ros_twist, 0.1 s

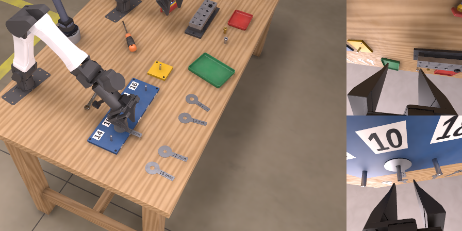R 517 -232 47, 72 13 -68, -20 98 -2, 44. L 322 315 119, 58 -12 -81, 11 99 -6, 75. Camera 1084 -881 1238, -31 52 -80, 82 57 5

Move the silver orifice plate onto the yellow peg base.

right_twist: {linear: {x: 0.032, y: 0.003, z: -0.052}, angular: {x: 0.01, y: 0.07, z: -0.02}}
right_gripper: {position: 0.044}
left_twist: {linear: {x: 0.000, y: 0.000, z: 0.000}, angular: {x: 0.00, y: 0.00, z: 0.00}}
left_gripper: {position: 0.075}
